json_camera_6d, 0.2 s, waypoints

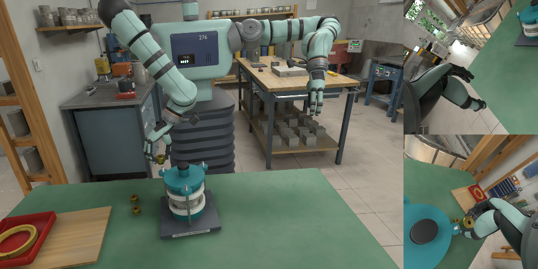R -126 71 751, 6 91 42, -92 22 -33, 23, tips 13 21 104, 20 57 105, 5 57 105. L 346 -82 773, 7 90 42, 18 -43 89, 56, tips 13 -5 105, 21 -73 106, 6 -73 105. Base. Camera 574, -7 -91 -42
{"right": {"position": [-0.126, 0.071, 0.751], "rotation": [0.394, 0.362, -0.844, -0.917, 0.218, -0.334], "gripper": 0.023, "thumb": [0.013, 0.021, 0.104], "index": [0.020, 0.057, 0.105], "middle": [0.005, 0.057, 0.105]}, "left": {"position": [0.346, -0.082, 0.773], "rotation": [-0.981, -0.015, 0.192, 0.180, -0.425, 0.887], "gripper": 0.056, "thumb": [0.013, -0.005, 0.105], "index": [0.021, -0.073, 0.106], "middle": [0.006, -0.073, 0.105]}, "base": [0.000, 0.000, 0.000]}

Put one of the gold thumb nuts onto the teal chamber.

{"right": {"position": [-0.121, 0.077, 0.754], "rotation": [0.394, 0.362, -0.845, -0.917, 0.218, -0.334], "gripper": 0.008, "thumb": [0.014, 0.032, 0.101], "index": [0.019, 0.052, 0.104], "middle": [0.005, 0.052, 0.103]}, "left": {"position": [0.346, -0.082, 0.773], "rotation": [-0.981, -0.015, 0.192, 0.180, -0.425, 0.887], "gripper": 0.056, "thumb": [0.013, -0.005, 0.105], "index": [0.021, -0.073, 0.106], "middle": [0.006, -0.073, 0.105]}, "base": [0.000, 0.000, 0.000]}
